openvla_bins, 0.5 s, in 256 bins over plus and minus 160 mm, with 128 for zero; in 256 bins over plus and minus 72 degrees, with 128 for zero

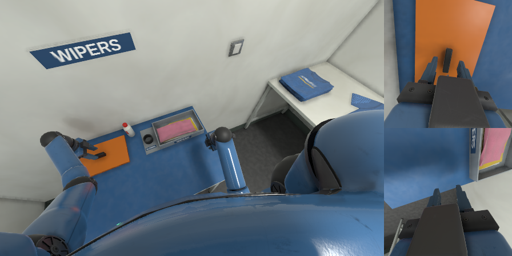R 102 90 816, -13 26 96, -38 -90 19, 40. L -570 147 824, 24 42 87, 39 78 -49, 50. Base. Head -16 58. Camera 853, 0 -53 -85

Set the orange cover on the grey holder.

129 128 128 128 128 128 108 128 133 136 128 129 128 109 128 128 128 128 128
